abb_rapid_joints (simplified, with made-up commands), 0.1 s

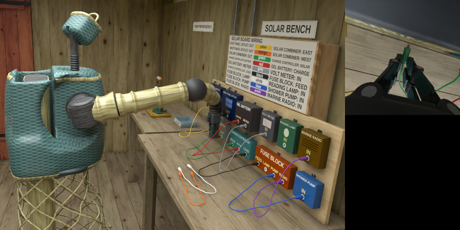R joints 104 11 63 71 109 71 -122, 897 54 89, 6 -1 -100, -8 -100 0, 14. Torso joints 654. Base. Camera -95 -1675 726, 36 90 -26, 93 -36 5
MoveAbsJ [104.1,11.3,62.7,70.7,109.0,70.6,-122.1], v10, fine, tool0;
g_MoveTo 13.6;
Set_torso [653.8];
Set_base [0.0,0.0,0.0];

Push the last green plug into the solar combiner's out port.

MoveAbsJ [103.9,11.0,62.7,69.7,109.0,70.7,-122.7], v40, fine, tool0;
g_MoveTo 0.0;
Set_base [0.1,0.0,0.0];
